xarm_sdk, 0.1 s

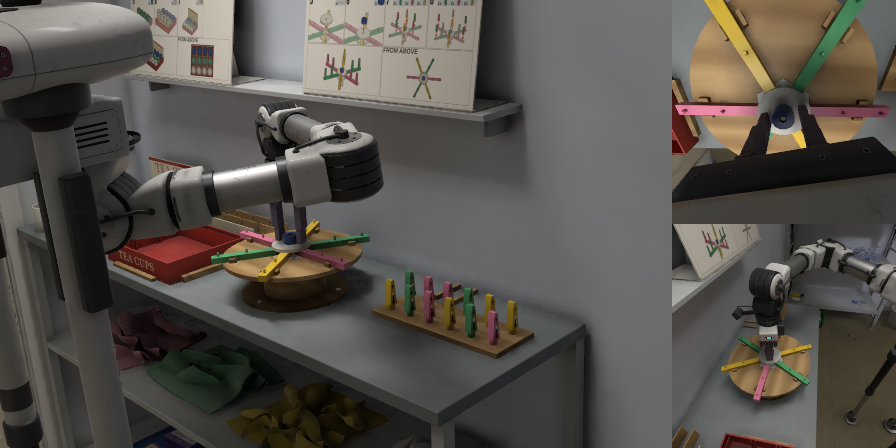R 660 89 114, 1 0 -100, 22 -98 0, 39. Base. Camera -351 -1126 642, 65 70 -31, 71 -70 -7
arm.set_servo_cartesian([660.1, 89.4, 114.3, -179.9, -0.5, 12.8])
arm.set_gripper_position(302)
base.move(0.0, 0.0, 0.0)

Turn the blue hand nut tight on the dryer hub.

arm.set_servo_cartesian([660.2, 89.3, 114.3, -179.9, -0.5, 44.3])
base.move(-0.2, 0.0, 0.0)
